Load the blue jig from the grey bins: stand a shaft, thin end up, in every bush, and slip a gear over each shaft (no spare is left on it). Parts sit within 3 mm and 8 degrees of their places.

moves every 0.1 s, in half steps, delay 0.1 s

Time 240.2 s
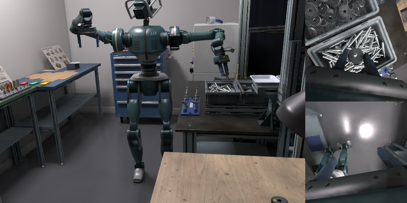C517 R390545724501600500400501507110e356514787 L609596689520593470429493430041e621538777

L391528564511432509500
L396538563511432505500
L404554558509436503500e491520429
L415570550508442502500e486522425
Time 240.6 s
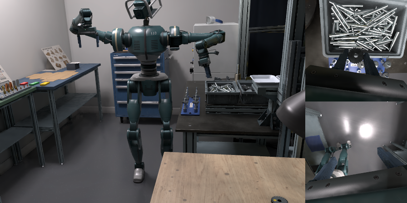C517 R390545724501600500400501507110e356514787 L587601703524596488471496404041e620541768

L436576538506458501500e485520438
L461574524504474499500e487524456
L482556512
L493534504501496502500
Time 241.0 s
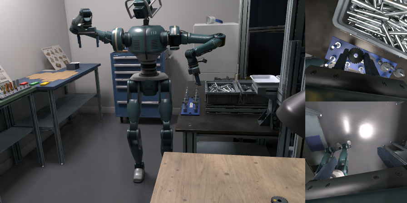C517 R390546724501600500400501507110e356514787 L572618711526597501504501400041e617546754

L497514499
hold
hold
hold
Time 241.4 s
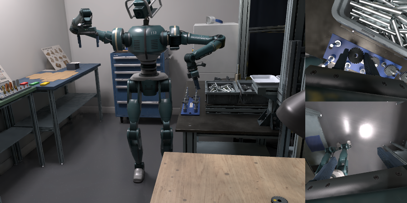C517 R390545724501600500400501507110e356514787 L572621711525597502504501400041e617547753

L500500500
L500506500
L498510501499500498500
L497508499
L494506499
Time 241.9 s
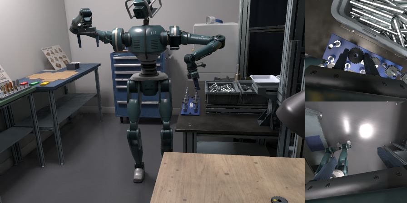C517 R390545724501600500400501507110e356514787 L572623712526597501504500400041e617547753

L494506499
L496506501502500499500
L496504501501500494500
L496504501501500487500
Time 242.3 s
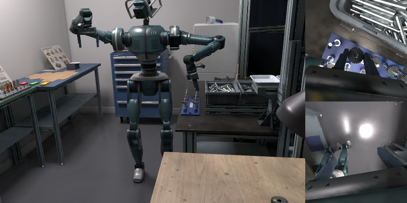C517 R390545724501600500400501507110e356514787 L571624711527596502504500400041e616549751

L497502499501500480500
L502504499500500476500
L503506501499500474500
L501508502502500477500
